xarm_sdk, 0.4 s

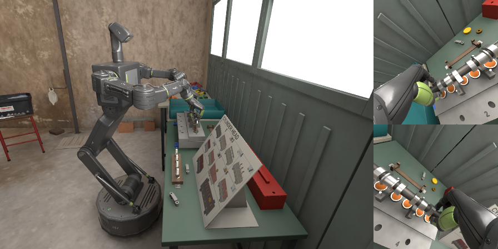R 522 -72 985, -4 -9 -100, 97 25 -6, 4, tips 15 32 124, 16 56 126, 6 45 63, -10 43 56, -22 41 51. L 458 191 986, -8 4 -100, -97 -24 7, 4, tips 15 -33 124, 16 -58 125, 7 -45 63, -10 -43 55, -22 -42 51. Base. Camera 619 -1094 1403, -14 91 -40, 99 16 3
right.set_servo_cartesian([522.1, -72.1, 984.8, -176.3, 4.3, 104.5])
right.set_gripper_position(35)
right.move_thumb(15.5, 31.7, 124.0)
right.move_index(16.0, 56.1, 125.8)
right.move_middle(6.4, 45.2, 62.6)
right.move_ring(-10.1, 43.3, 55.5)
right.move_little(-21.8, 41.3, 50.8)
left.set_servo_cartesian([457.7, 190.7, 985.8, 176.2, 3.3, -76.1])
left.set_gripper_position(31)
left.move_thumb(15.3, -32.7, 123.9)
left.move_index(15.8, -57.5, 125.4)
left.move_middle(6.6, -45.0, 62.5)
left.move_ring(-10.1, -43.3, 55.5)
left.move_little(-22.1, -42.1, 50.6)
base.move(0.0, 0.0, 0.0)

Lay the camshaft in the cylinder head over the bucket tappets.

right.set_servo_cartesian([520.8, -72.2, 972.5, -176.0, 4.3, 104.6])
right.set_gripper_position(0)
right.move_thumb(17.3, 55.7, 115.0)
right.move_index(21.0, 31.3, 114.6)
right.move_middle(6.3, 45.2, 62.4)
right.move_ring(-10.3, 43.6, 55.3)
right.move_little(-21.4, 41.3, 50.8)
left.set_servo_cartesian([456.5, 190.5, 974.3, 176.2, 3.2, -76.1])
left.set_gripper_position(0)
left.move_thumb(18.0, -55.4, 115.0)
left.move_index(20.5, -33.6, 114.7)
left.move_middle(6.5, -45.0, 62.4)
left.move_ring(-10.2, -43.6, 55.3)
left.move_little(-21.7, -42.1, 50.6)
base.move(0.1, 0.0, 0.0)
